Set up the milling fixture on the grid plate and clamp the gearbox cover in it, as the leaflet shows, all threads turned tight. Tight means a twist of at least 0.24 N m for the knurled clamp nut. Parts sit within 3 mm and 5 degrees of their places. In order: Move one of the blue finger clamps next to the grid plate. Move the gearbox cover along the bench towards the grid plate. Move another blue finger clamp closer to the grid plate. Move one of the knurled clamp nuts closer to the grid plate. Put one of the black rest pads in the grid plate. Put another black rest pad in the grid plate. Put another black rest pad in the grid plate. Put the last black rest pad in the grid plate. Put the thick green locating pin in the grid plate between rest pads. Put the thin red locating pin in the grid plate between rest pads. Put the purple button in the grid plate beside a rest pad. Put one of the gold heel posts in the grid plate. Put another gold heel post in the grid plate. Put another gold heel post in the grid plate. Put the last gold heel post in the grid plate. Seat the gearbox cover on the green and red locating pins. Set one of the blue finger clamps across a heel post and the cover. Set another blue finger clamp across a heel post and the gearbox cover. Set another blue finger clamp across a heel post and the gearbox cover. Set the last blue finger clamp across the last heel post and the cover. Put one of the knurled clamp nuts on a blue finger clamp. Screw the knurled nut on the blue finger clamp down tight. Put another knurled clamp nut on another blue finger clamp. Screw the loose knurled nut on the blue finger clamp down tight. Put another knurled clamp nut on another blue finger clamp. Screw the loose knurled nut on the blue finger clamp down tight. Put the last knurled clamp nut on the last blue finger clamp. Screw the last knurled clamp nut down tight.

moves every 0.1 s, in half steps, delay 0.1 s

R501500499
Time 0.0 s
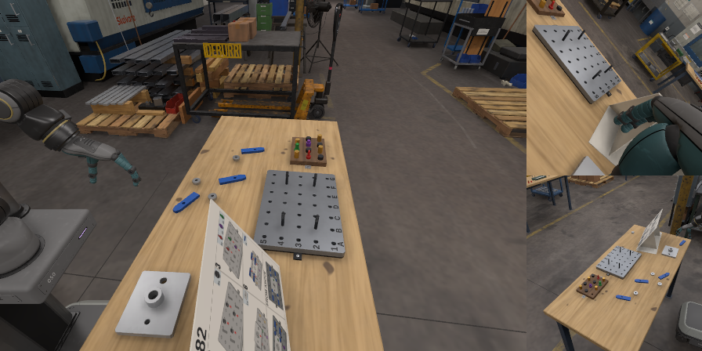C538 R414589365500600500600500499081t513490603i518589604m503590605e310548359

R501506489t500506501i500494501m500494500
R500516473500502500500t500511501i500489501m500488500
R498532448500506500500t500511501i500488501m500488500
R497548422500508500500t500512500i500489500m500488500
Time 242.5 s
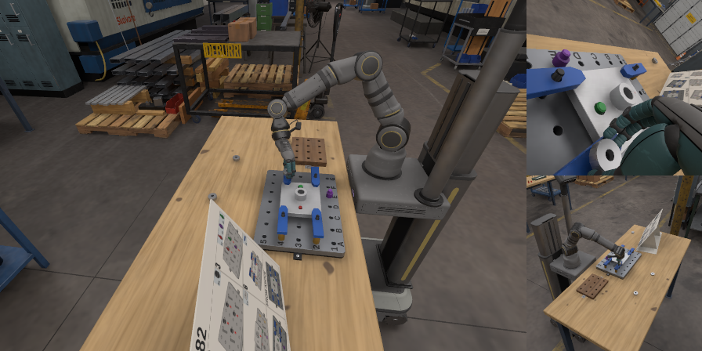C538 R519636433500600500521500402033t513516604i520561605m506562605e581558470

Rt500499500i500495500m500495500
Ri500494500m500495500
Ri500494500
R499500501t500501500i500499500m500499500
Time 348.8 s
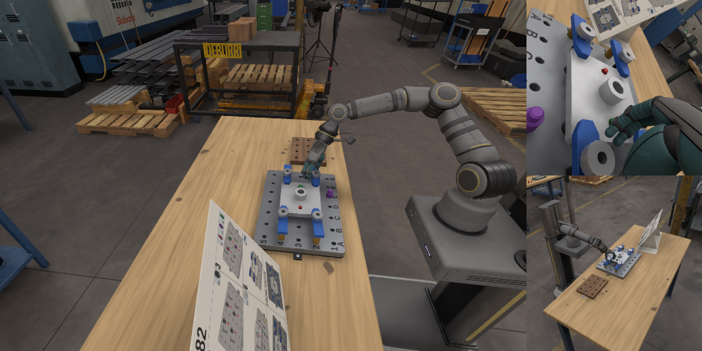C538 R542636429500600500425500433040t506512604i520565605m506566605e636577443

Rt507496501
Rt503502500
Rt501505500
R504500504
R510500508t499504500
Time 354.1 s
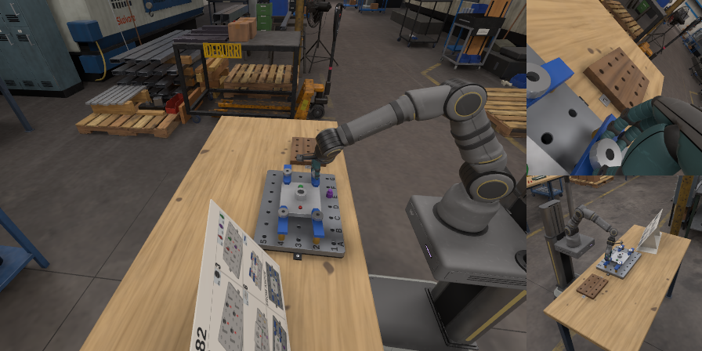C538 R544636430500600500517500599022t509521604i521555605m503555605e614560400

R500500503500518500500
R500498503500516500500
R500498503499516499500
R500498503499518499500
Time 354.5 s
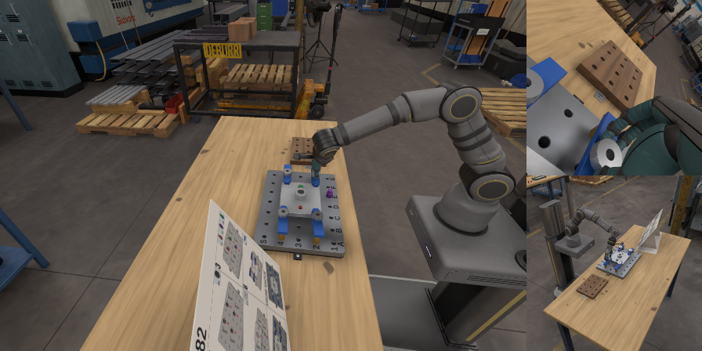C538 R544636430499600500525500597022t508521604i521555605m504555605e613561400

R501500501499518499500t513538481m501480489
R501498501500518500500
R501498501500518500500
R501498501500518500500
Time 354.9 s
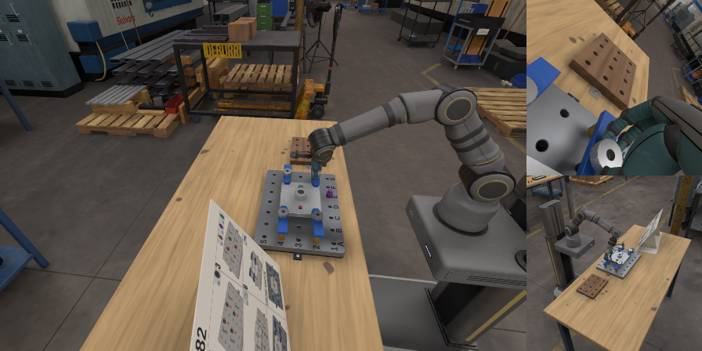C538 R544636430500600500535500594022t507521604i521555605m502555605e611563400

R501498501499518499500t515538481i496480492
R501498501499518499500
R501498501499518499500
R501498501500498500500
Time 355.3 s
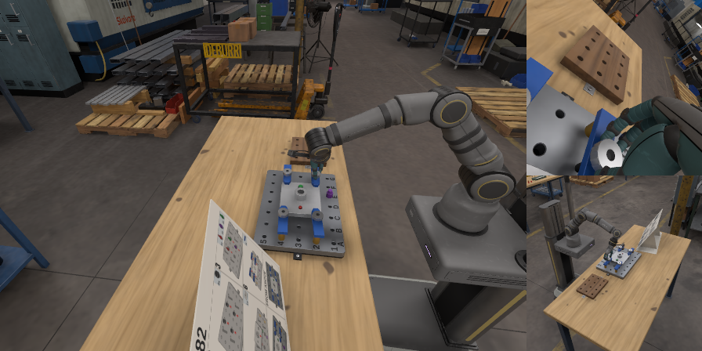C538 R544636430500600500542500591022t508521604i521554605m502555605e609564401

hold
hold
hold
Rt515539480
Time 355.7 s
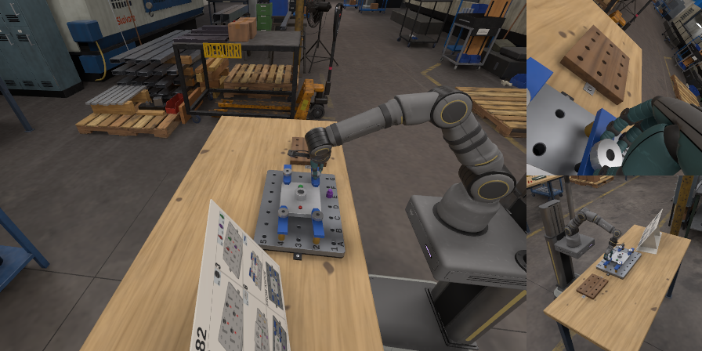C538 R544636430500600500541500591022t509521604i521555605m502555605e610564401

Rt513533486i496483493m502483492
Rt505513497i498494498m501493498
Rt499500500i500501500m499500500
Rt500499500m499501500
R500500500t501499500i500502500m499502500
Rt501499500i500502500
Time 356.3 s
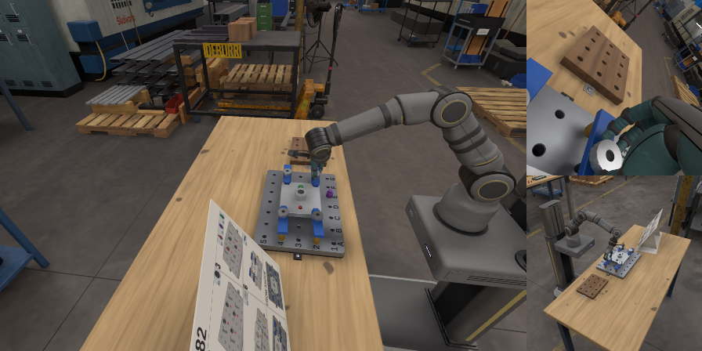C538 R544636430500600500541500591027t508517604i521557605m502558605e609564401

Rt501495500i500505500m500505500
Rt503490500i500512500m501510500
Rt504492500i499511500m502510500
Rt503496500i499507500m503507500
Ri499502500
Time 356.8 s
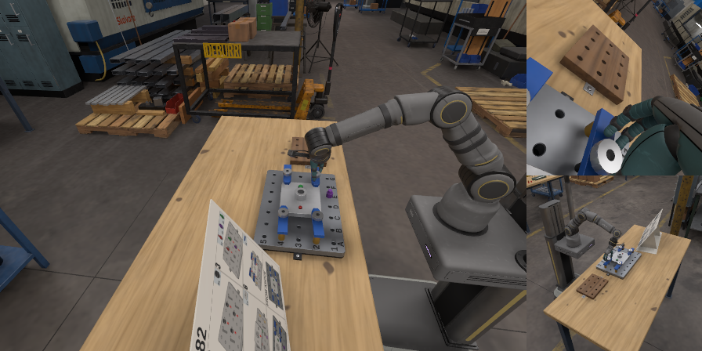C538 R544636430500600500541500591044t511510604i521567605m503566605e609564401

hold
R500498500t501499500i500501500m501502500
R500486500500498500500t501494500i500507500m500507500
R500472500500494500500t501488500i500512500m500512500
R503460494500482500500t500484500i500516500m500516500
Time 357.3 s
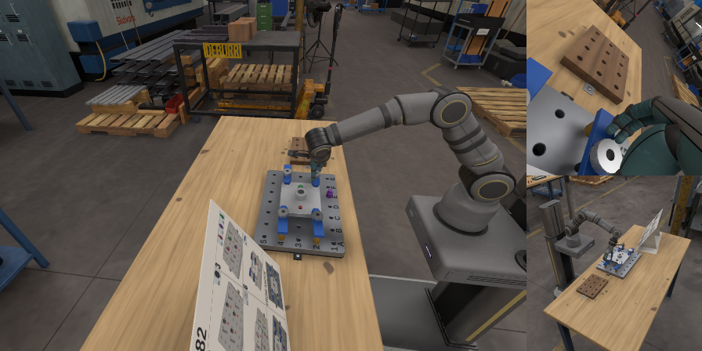C538 R544635430500600500541500591054t513506604i520573605m505573605e610563400

R508456490500470500500t500485499m500515500
R511454482500458500500
R512454478500452500500i500504499
R513456472500450500500
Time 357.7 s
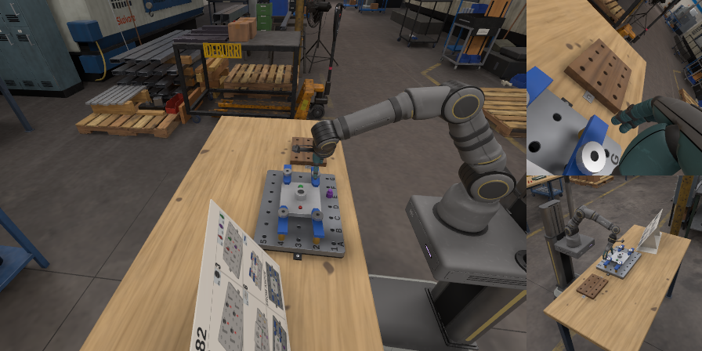C538 R545628428500600500524500597081t513490604i520587605m505589606e617557398

R514456471500450500500
R517458468500450500500
R517458468500450500500
R519460467500450500500
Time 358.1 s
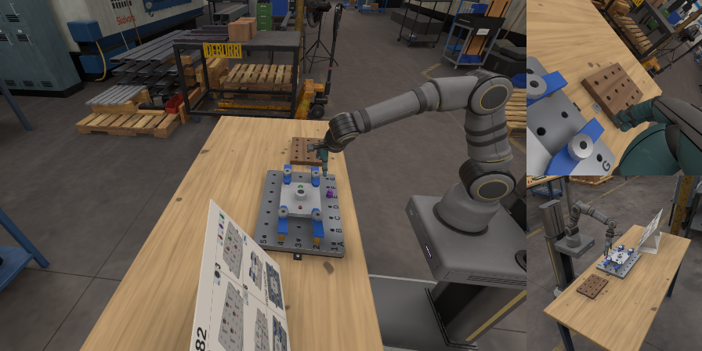C538 R547622424500600500499500600081t513490603i520590604m505590606e625553396

R517460465500450500500
R517462465500450500500
R517462465500450500500
R517462465499450499500
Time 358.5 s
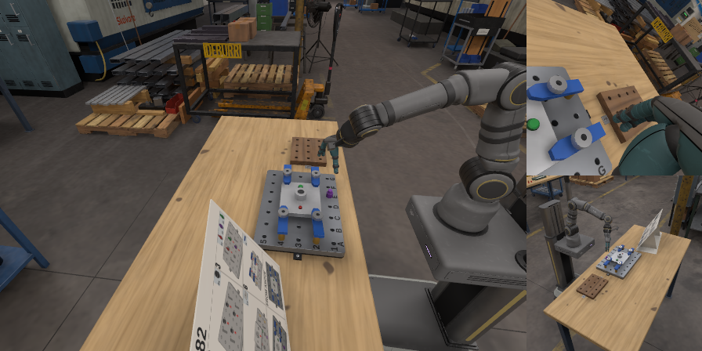C538 R550615417500600500467500594081t513490603i520590604m505590606e639548392

R517462465499450499500
R517462465500450500500
R517462465500450500500
R517464465500448500500
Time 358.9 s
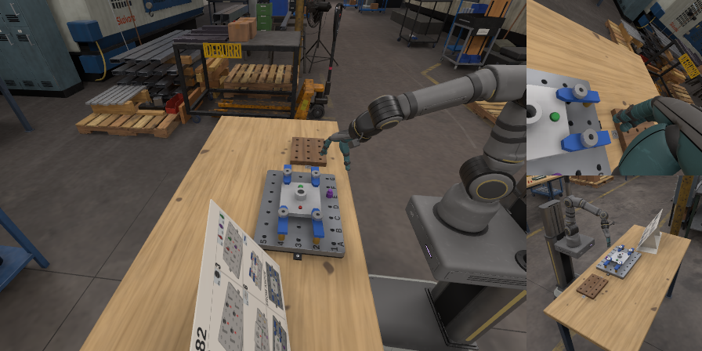C538 R553609412500600500444500583081t513490603i520590604m505590606e647547389

R517464465500448500500
R517466463500450500500
R519466461500450500500
R519472461499452499500
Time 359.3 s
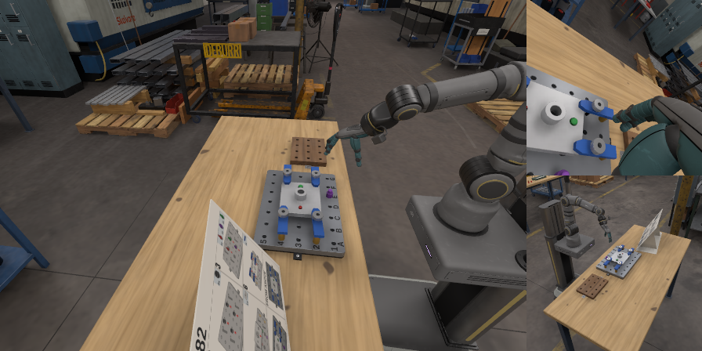C538 R556603406500600501422499563081t513490603i520590604m505590606e656547387

R517478463500452500500
R514490471500460500500
R511502479500470500500
R505506490499482499500
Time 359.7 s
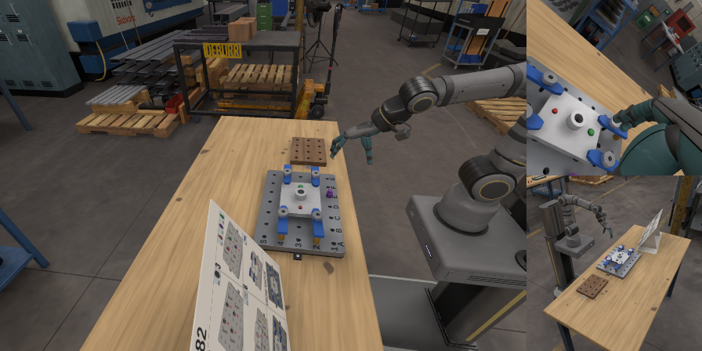C538 R559599399500600501408500539081t513490603i520590604m505590606e663547386

R502506496499492499500
hold
R499500501
hold
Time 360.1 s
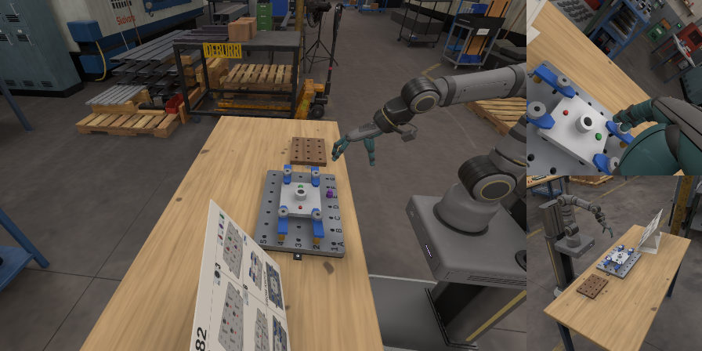C538 R560600398500600500405500532081t513490603i520590604m505590606e664548387

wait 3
R498500504
hold
hold
R499500501
hold
hold
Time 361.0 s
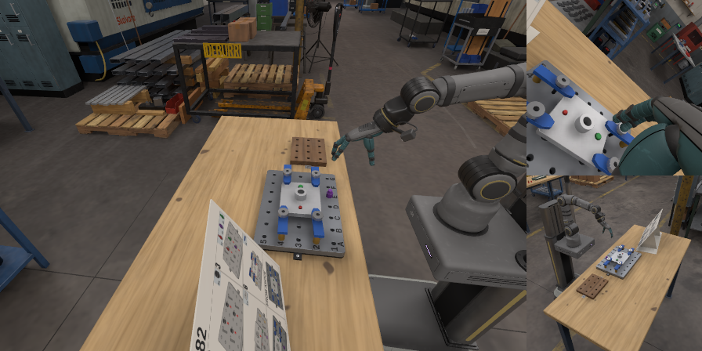C538 R560600398500600500405500532081t513490603i520590604m505590606e664548387

hold
hold
hold
hold
